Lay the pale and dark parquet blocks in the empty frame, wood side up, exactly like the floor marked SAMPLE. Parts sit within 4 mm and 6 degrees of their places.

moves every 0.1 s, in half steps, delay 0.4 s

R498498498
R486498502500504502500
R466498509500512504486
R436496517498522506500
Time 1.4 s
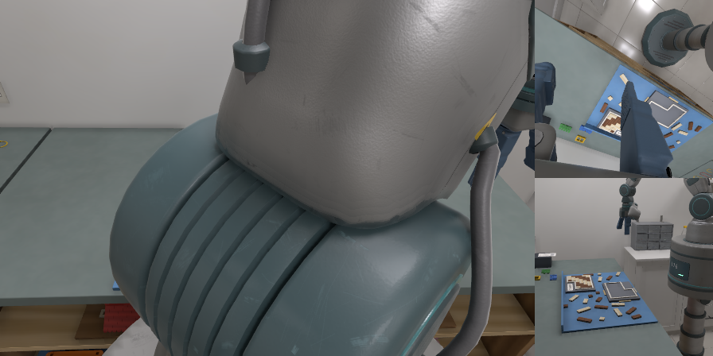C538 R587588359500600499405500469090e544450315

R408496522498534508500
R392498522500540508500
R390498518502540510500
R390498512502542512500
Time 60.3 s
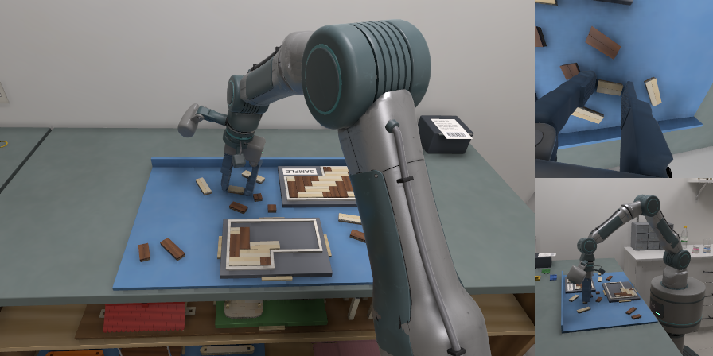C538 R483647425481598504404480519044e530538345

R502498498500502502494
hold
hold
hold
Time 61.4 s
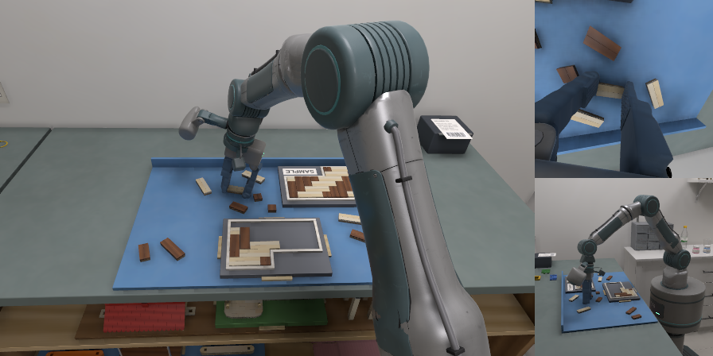C538 R483648425480598504404480520039e530539345

R518484384498476500500
R518498386498476498500
R516504404500480498500
R511508432498486500500
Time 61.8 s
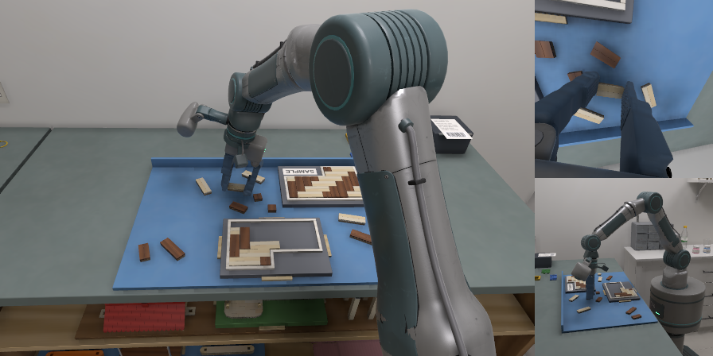C538 R484641417480598503403479513039e533531335

R507506456498490500500
R504504480
hold
hold
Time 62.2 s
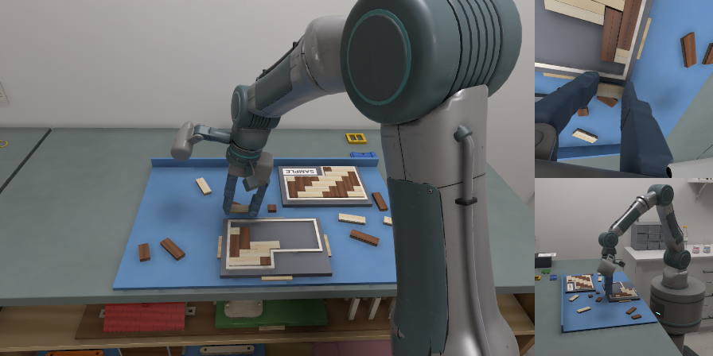C538 R487641395480598500402480498039e537524323

hold
R500500498
R500502498500502500500
R502504498
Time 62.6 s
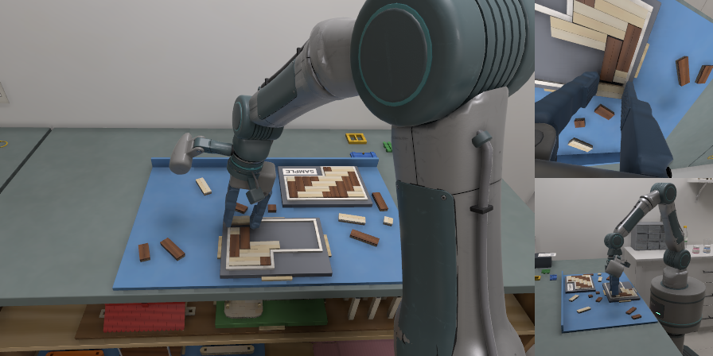C538 R488642391480598499402480495039e537524322

R502504498
R502502496
R500500494
hold
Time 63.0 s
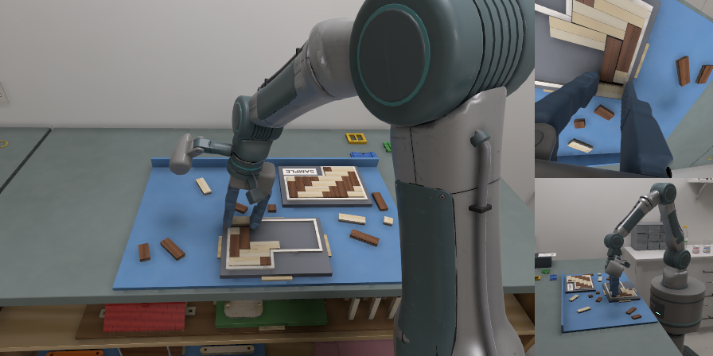C538 R488642391480598499402480496039e537524322

R500498498500500500504
R502498498
hold
hold
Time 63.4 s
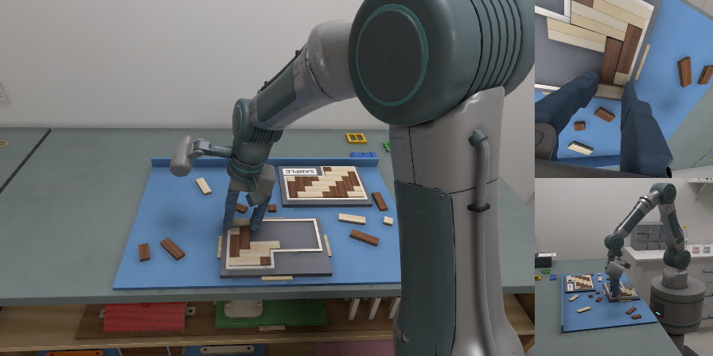C538 R488643390480598499402480496039e537524322

hold
hold
R500486498
R502476500500496500482
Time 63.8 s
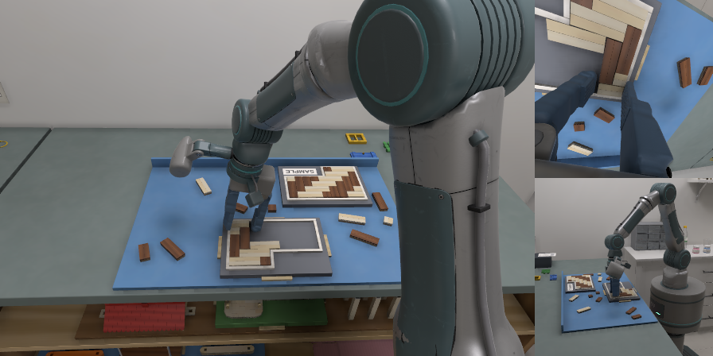C538 R488643390480598499402480496043e537524322

R506476506500484502500
R510486516500470504500
R516494524498456504500
R517496530498444504500
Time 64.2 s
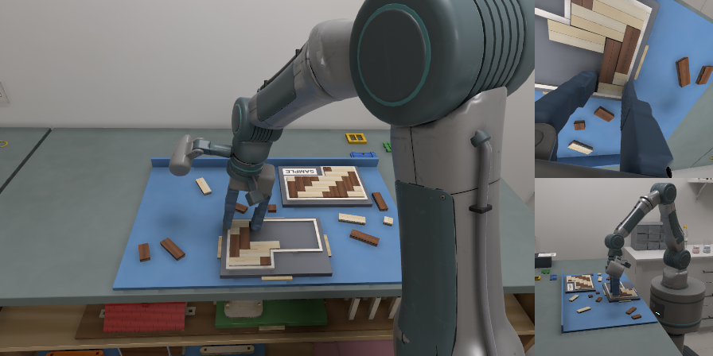C538 R488641390480598499402480495043e537523321

R519498534498440504500
R521498534498438504500
R521498532498438504500
R519498532496438504500
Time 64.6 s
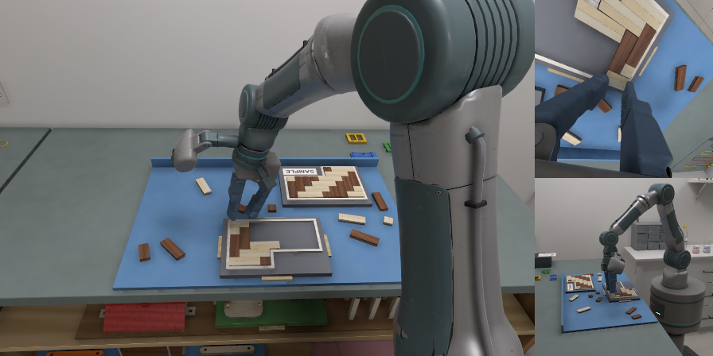C538 R490639395479597491409477465025e538526327

R519498532496438502500
R519500532496438502500
R519498532496438502500
R521498534496438502500
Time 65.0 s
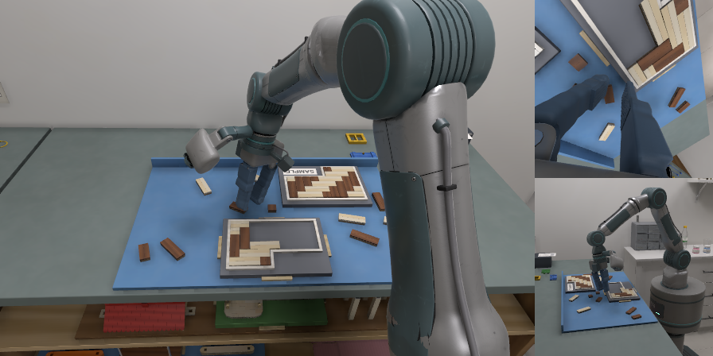C538 R495639403482596480435473429025e536531337

R521498532496438500500
R519500530494440500500
R516506528496446498500
R514516524496456498500
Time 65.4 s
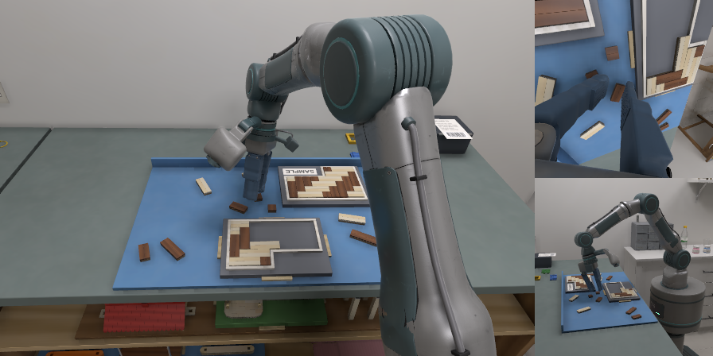C538 R498639409491595471469470410025e534537345

R512520514498468498500
R508520508500480500500
R504510504
R502502500500498500500
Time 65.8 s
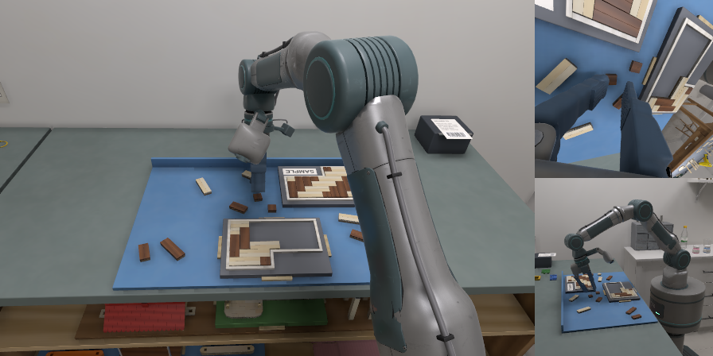C538 R502641416504594467509466406025e531545353

hold
hold
R502504494
R502512490
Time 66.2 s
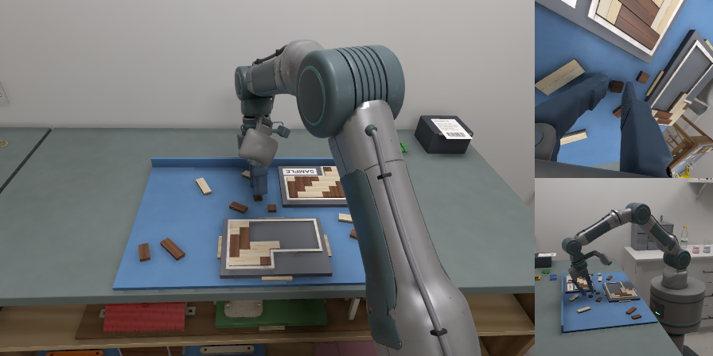C538 R504644418508594466521465409025e530549356

R502514492
R500512494
R500510496
R500506498500500500495
R502502498
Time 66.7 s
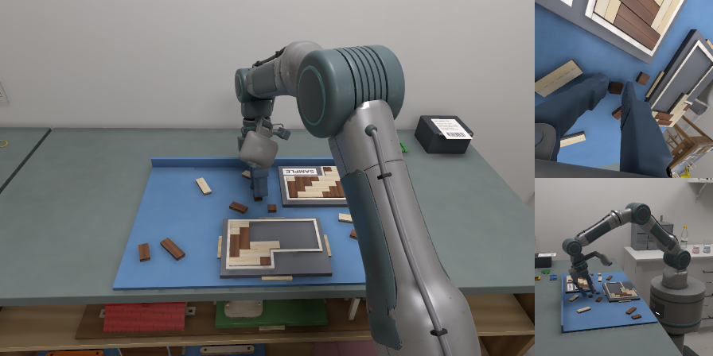C538 R504646417508594466521465409025e529548356

R502504498
hold
hold
R500498498500500500497
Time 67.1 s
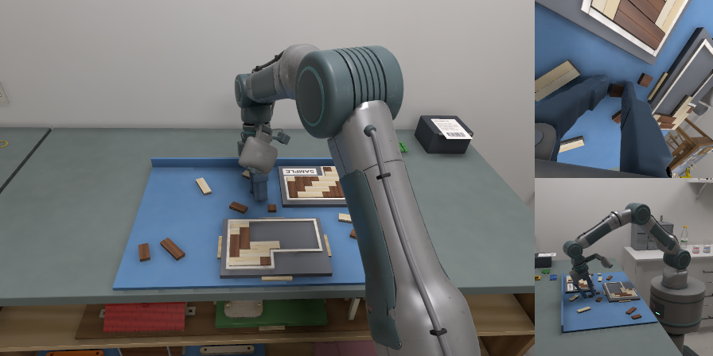C538 R504648417508594466521465409025e529549357

hold
hold
hold
hold
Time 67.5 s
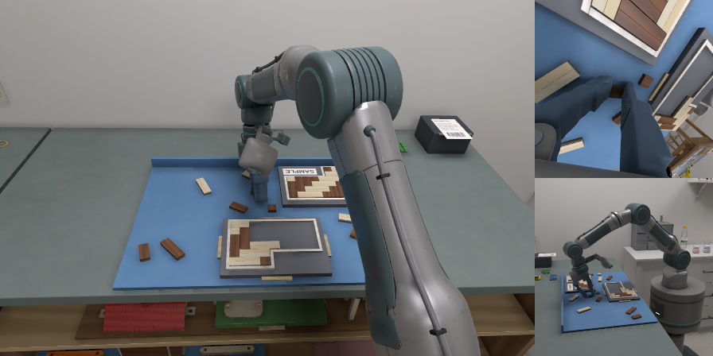C538 R504649417508594466521465409019e529549357

R502486498
R504474494
R510464472500502500500
R519462446500506500500
R529470418502510500500
R536484399500512500500
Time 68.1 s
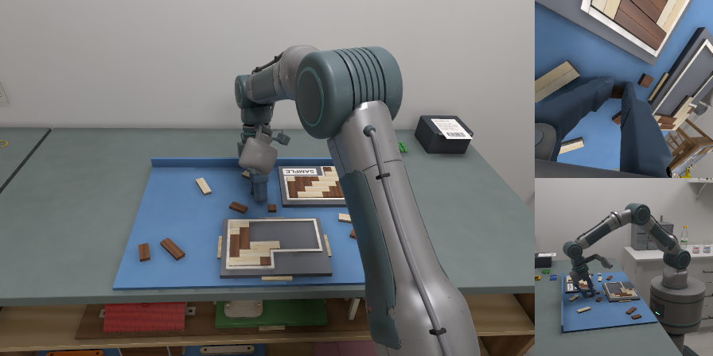C538 R504648417509594466521465409018e529549356

R540492391498514500500
R538496393498514500500
R534500405500512500500
R529504418500510500500
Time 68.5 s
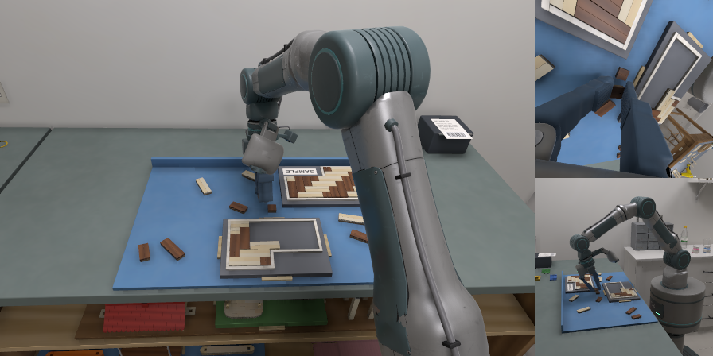C538 R508641404507594467516466407018e535535343

R521506442498506500500
R513504464498504500500
R506502484
hold
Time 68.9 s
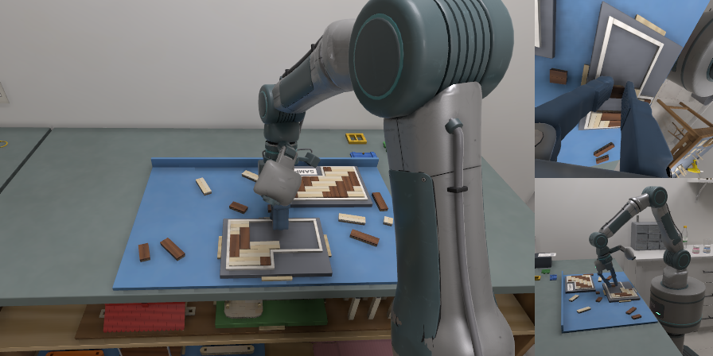C538 R516641382503594466507466406018e541526328

R500498498
hold
hold
hold
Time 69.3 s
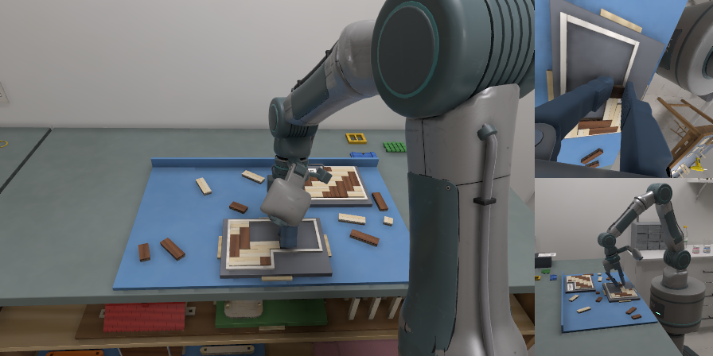C538 R518642376502594466505466406018e542524325

R502500498
R502504498
R502508498
R500508498
R498504496
R496500496500500500503
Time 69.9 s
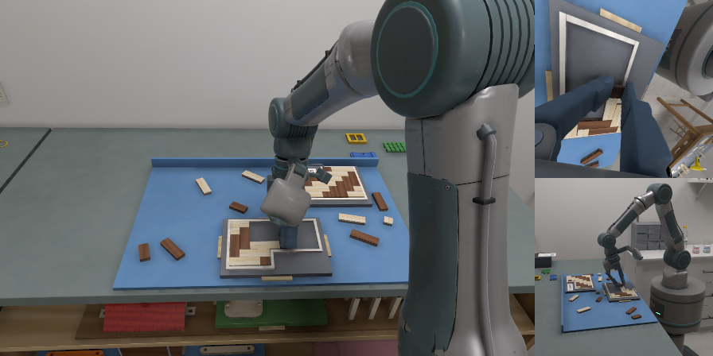C538 R518642376502594466505465406018e542525326

R496498496
hold
hold
hold
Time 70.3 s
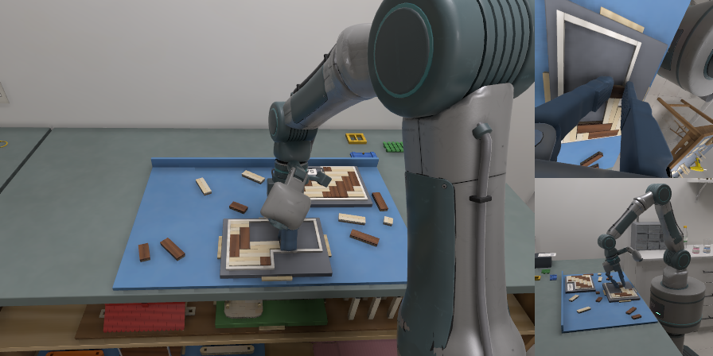C538 R518644376503594465505465406018e542525326

hold
hold
R502486498
R498476498500498498500
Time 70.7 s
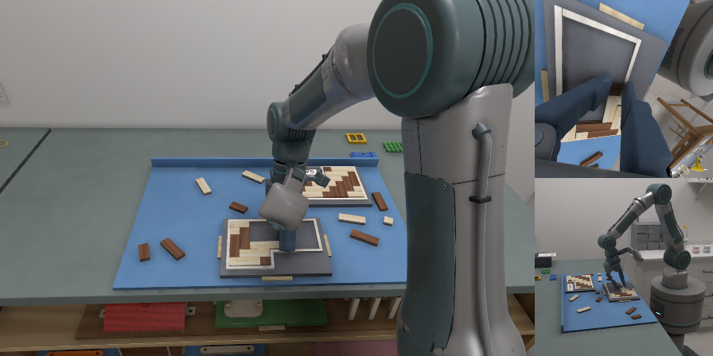C538 R518644375503594465505465406021e541525326

R476474498502490498500
R448480495504480500500
R420488493508468502500
R402496492510460504540
R394498492510456504540
